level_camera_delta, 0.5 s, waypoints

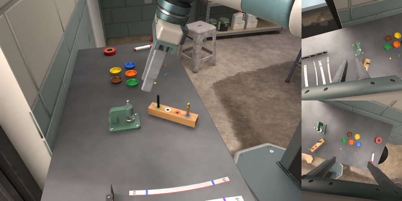R -36 195 868, 0 100 0, -28 0 96, 128. L -22 310 478, -33 94 2, -2 -2 100, 34. Camera 508, -3 61 79, 100 4 0

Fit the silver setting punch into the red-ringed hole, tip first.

R500500500 L437551557498513519500
